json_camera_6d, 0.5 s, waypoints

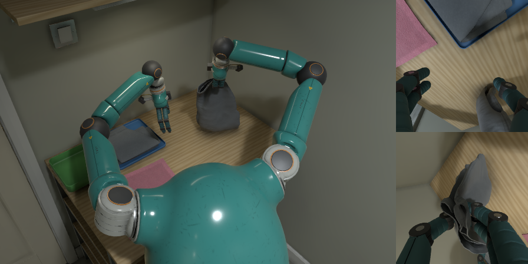R 75 -197 1307, -4 34 94, 1 94 -34, 0, tips 0 -10 146, 12 4 147, -12 4 147. L -126 -50 1337, 16 73 67, -2 -67 74, 100, tips 0 59 146, 12 -58 147, -12 -58 147. Base. Camera 1820, 4 -74 -67
{"right": {"position": [0.075, -0.197, 1.307], "rotation": [0.999, -0.001, 0.038, 0.014, 0.941, -0.337], "gripper": 0.000, "thumb": [0.000, -0.010, 0.146], "index": [0.012, 0.004, 0.147], "middle": [-0.012, 0.004, 0.147]}, "left": {"position": [-0.126, -0.050, 1.337], "rotation": [-0.986, 0.136, 0.094, -0.022, -0.674, 0.738], "gripper": 0.100, "thumb": [0.000, 0.059, 0.146], "index": [0.012, -0.058, 0.147], "middle": [-0.012, -0.058, 0.147]}, "base": [0.000, 0.000, 0.000]}

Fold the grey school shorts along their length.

{"right": {"position": [0.076, -0.228, 1.300], "rotation": [0.999, 0.003, 0.042, 0.021, 0.825, -0.565], "gripper": 0.000, "thumb": [0.000, 0.016, 0.131], "index": [0.012, -0.016, 0.136], "middle": [-0.012, -0.016, 0.136]}, "left": {"position": [-0.126, -0.050, 1.337], "rotation": [-0.986, 0.136, 0.095, -0.022, -0.674, 0.738], "gripper": 0.101, "thumb": [0.000, 0.059, 0.146], "index": [0.012, -0.059, 0.146], "middle": [-0.012, -0.059, 0.147]}, "base": [0.000, 0.000, 0.000]}
